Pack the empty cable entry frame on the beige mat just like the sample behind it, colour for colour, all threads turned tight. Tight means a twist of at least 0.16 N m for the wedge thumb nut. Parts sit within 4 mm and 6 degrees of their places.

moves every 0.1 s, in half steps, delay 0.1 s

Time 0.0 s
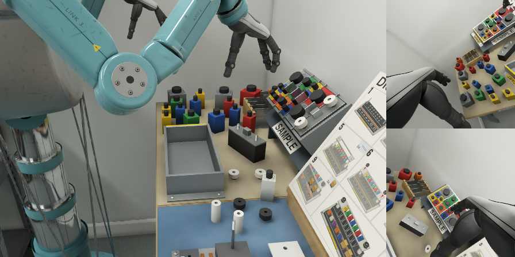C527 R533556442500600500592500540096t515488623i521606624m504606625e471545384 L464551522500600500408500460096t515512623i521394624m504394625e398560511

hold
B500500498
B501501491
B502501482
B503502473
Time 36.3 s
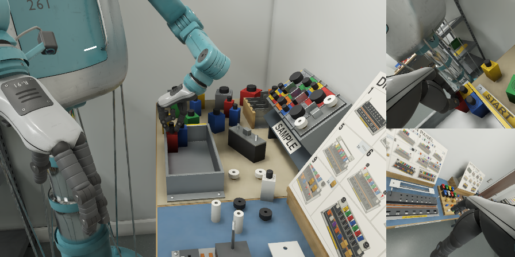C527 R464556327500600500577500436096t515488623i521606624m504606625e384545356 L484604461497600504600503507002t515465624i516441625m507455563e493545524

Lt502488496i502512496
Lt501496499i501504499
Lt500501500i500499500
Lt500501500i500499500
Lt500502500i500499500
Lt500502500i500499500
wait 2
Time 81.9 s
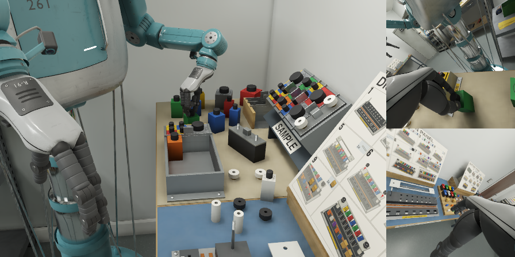C527 R464556327500600500577500436096t515488623i521606624m504606625e384545356 L498605492500600500559500581009t515471625i515437627m506456575e453551541

Lt500494498i501509497m500500499
Lt501487495i502516494m500500497
Lt502481493i504522492
L499482498m500500497
L499454496i503519493m500500497
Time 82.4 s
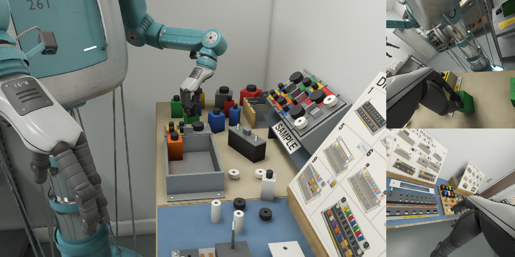C527 R464556327500600500577500436096t515488623i521606624m504606625e384545356 L498605492500600500559500581007t515470624i516439625m506456572e453551541

L501426487m500500497e517486521
L500408472m500500497e537478529
L501410448500508500500e565472524
L500428423498520501500t503480493m500500497e589482498
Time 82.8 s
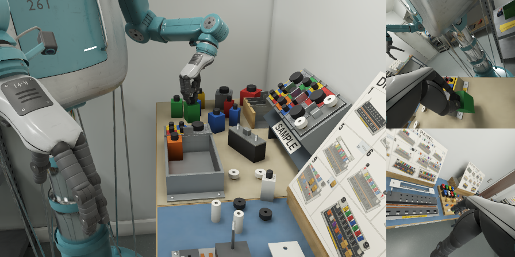C527 R464556327500600500577500436096t515488623i521606624m504606625e384545356 L498589488500600500559499581007t515470624i515439625m507456569e461547546

L501454403498526501500e606490474
L500478393498528501500e599504445
L500492389498526501500m500500497e582520417
L499498387498526501500e568526399
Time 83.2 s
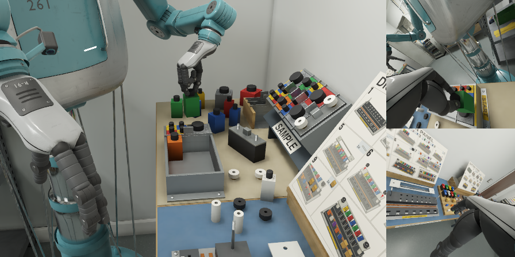C527 R464556327500600500577500436096t515488623i521606624m504606625e384545356 L498580470500600500571500570007t515470624i515439625m507456566e477546540

L500512406498520501500e555510421
L501536446500512500500t502481494m500499498e527500459
L501542480e504502488
L499524496
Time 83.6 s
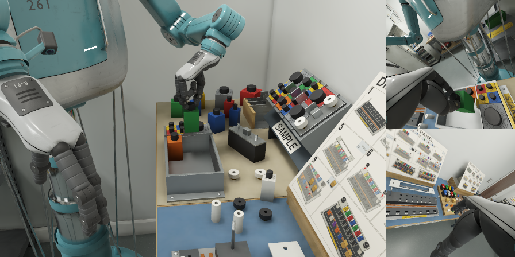C527 R464556327500600500577500436096t515488623i521606624m504606625e384545356 L498585451500600501581500559007t515470624i515439625m507455563e488549524

hold
hold
hold
hold
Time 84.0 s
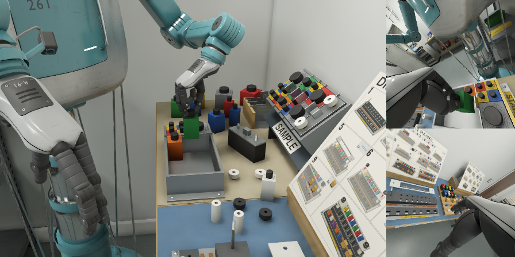C527 R464556327500600500577500436096t515488623i521606624m504606625e384545356 L498587451500600500581500559008t515470624i515439625m507455563e488549524

hold
hold
L499506503500496500500
L498512505501492502500
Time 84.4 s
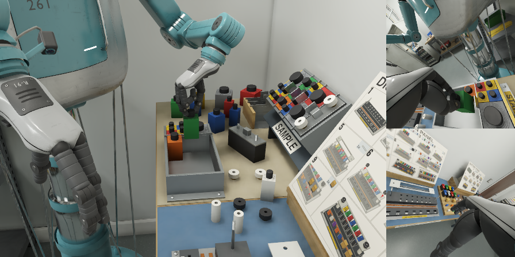C527 R464556327500600500577500436096t515488623i521606624m504606625e384545356 L498587451500600500580500560008t515470624i515439625m507455563e487549524

L498514505
L496514501
L498514501
L498516501
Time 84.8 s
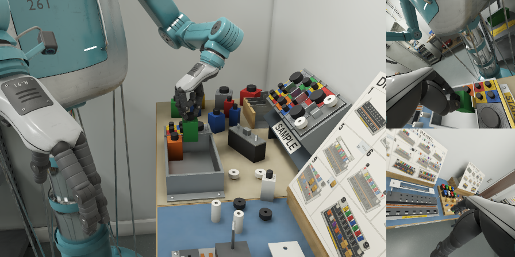C527 R464556327500600500577500436096t515488623i521606624m504606625e384545356 L497590452499600500579501562008t515470624i515439625m507455563e486550525

L500524500
L502532499501500502500
L500538500503500503500
L498542501503500503500
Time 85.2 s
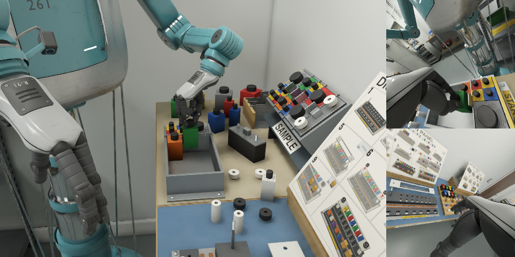C527 R464556327500600500577500436096t515488623i521606624m504606625e384545356 L497597452498600501579501562008t515470624i515439625m507455563e485551524

L496538501503500503500
L497530503
L498520501
L498514501
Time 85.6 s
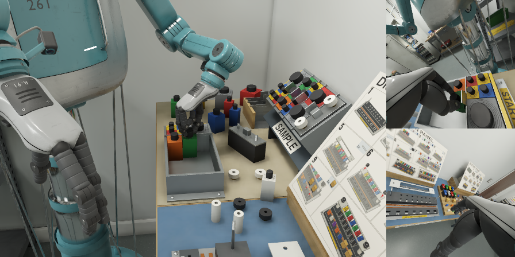C527 R464556327500600500577500436096t515488623i521606624m504606625e384545356 L497603452496600503579501562008t515470624i515439625m507455563e484552523

hold
L500502500
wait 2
Lt502485495i503514495
Lt501495499i501505499
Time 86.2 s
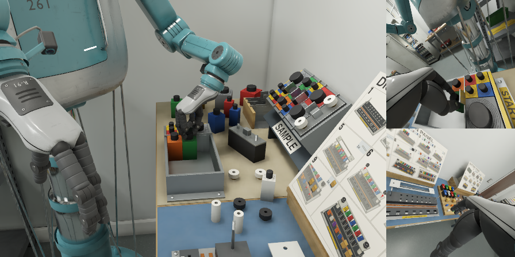C527 R464556327500600500577500436096t515488623i521606624m504606625e384545356 L496604452497600503579501562008t515470624i515439625m507455563e484552523

Lt500501500i500499500
Li499499500
Lt500502500i499499500
Lt500502500i500498500
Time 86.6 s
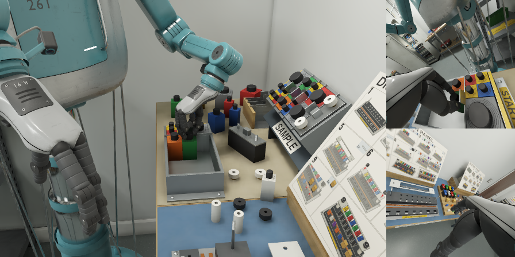C527 R464556327500600500577500436096t515488623i521606624m504606625e384545356 L497604452497600503579501562011t515471624i515437626m507455563e484552523

Lt500503500i500498500
hold
Lt500501500i500498500m500500502
Lt500499500m500501507
L500496500m500501505
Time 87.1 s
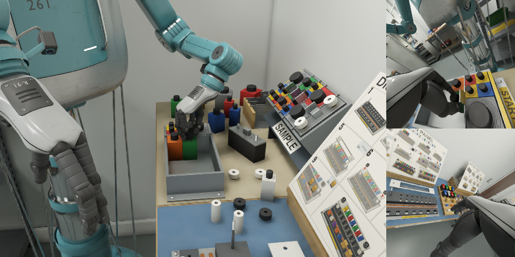C527 R464556327500600500577500436096t515488623i521606624m504606625e384545356 L497604452497600503579501562014t515474624i515434626m507455565e484552523

L500472504m500501507
L499450513m500501505
L491454544500498500500m499500505
L487470578499496498500e474474578
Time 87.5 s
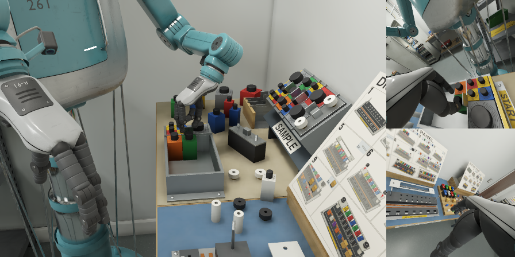C527 R464556327500600500577500436096t515488623i521606624m504606625e384545356 L496597456497600503578501562013t515473624i515433626m507457572e484549528

L484486598497494499500m500500502
L482496603498494501500
L483500601500494500500m500500501
L483500601499496498500
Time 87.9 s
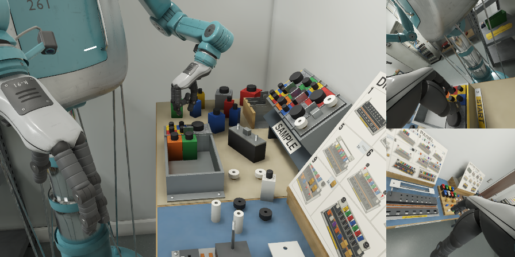C527 R464556327500600500577500436096t515488623i521606624m504606625e384545356 L493595475497600501576501565013t515473624i515433626m507457574e478543543

L483500601499496498500e441450570
L482502603499496498500
L482502603500496500500
L482502603502496499500
